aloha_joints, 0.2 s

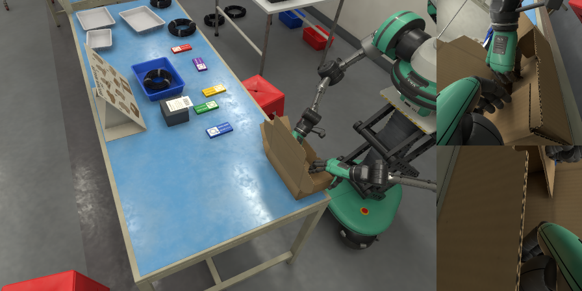R joints 42 24 -51 87 18 -45 -22, 615 -67 766, 54 -28 -79, 49 87 2, 0, tips 13 41 124, 17 53 124, 3 52 125, -12 51 121, -28 50 109. L joints 36 42 -36 97 79 -49 -54, 544 116 825, 32 -18 -93, -28 92 -28, 77, tips 15 0 124, 21 -92 125, 4 -91 125, -13 -91 122, -27 -91 108. Torso joints 235. Base. Camera 1191 566 1794, -26 -59 -76, -92 39 1
[0.626, 0.739, -0.636, 1.698, 1.387, -0.853, -0.947, 0.80, 0.015, 0.000, 0.124, 0.021, -0.092, 0.125, 0.004, -0.091, 0.125, -0.013, -0.091, 0.122, -0.027, -0.091, 0.108, 0.728, 0.419, -0.884, 1.511, 0.314, -0.792, -0.380, 0.00, 0.013, 0.041, 0.124, 0.017, 0.053, 0.124, 0.003, 0.052, 0.125, -0.012, 0.051, 0.121, -0.028, 0.050, 0.109, 0.235, 0.000, 0.000, 0.000]

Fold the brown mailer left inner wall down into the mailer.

[0.635, 0.718, -0.654, 1.664, 1.371, -0.843, -0.995, 0.68, 0.015, -0.010, 0.125, 0.021, -0.085, 0.126, 0.004, -0.087, 0.125, -0.013, -0.087, 0.122, -0.027, -0.089, 0.109, 0.730, 0.411, -0.890, 1.477, 0.325, -0.778, -0.387, 0.00, 0.021, 0.077, 0.104, 0.020, 0.036, 0.116, 0.004, 0.042, 0.120, -0.012, 0.047, 0.120, -0.027, 0.049, 0.109, 0.235, 0.000, 0.000, 0.000]
